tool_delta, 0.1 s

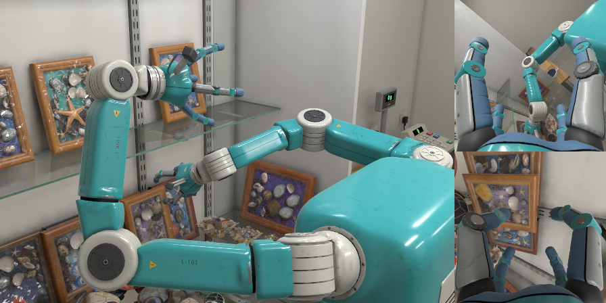R -156 562 1338, -65 52 55, 18 -60 78, 73, tips 0 -43 123, 43 0 123, 0 43 123, -43 0 123. L -24 202 985, 78 15 60, 61 2 -79, 126, tips 0 73 123, 73 0 123, 0 -73 123, -73 0 123. Camera 837, 0 32 95, 100 -1 0

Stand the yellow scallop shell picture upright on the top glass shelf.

R502498506499501500501t500500500i500500499m500500499r500500499 L500500500500500500500
